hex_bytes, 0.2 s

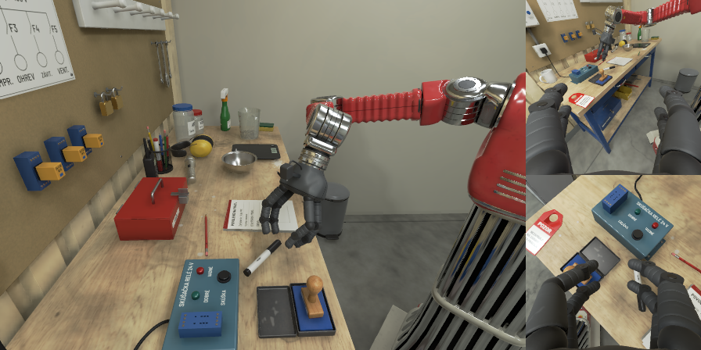R 51 361 425, -35 85 -38, -74 0 67, 42, tips 18 -29 147, 18 29 147, -18 29 147, -18 -29 147. L 458 272 96, -65 26 71, 76 19 63, 126, tips 18 74 147, 18 -74 147, -18 -74 147, -18 74 147. Camera 498, 1 47 88, 100 -3 0

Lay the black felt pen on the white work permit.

72F9C78698367FF7A8ABE800800800800800800800800800800800800800800800800800800000800800800800800800800800800800800800
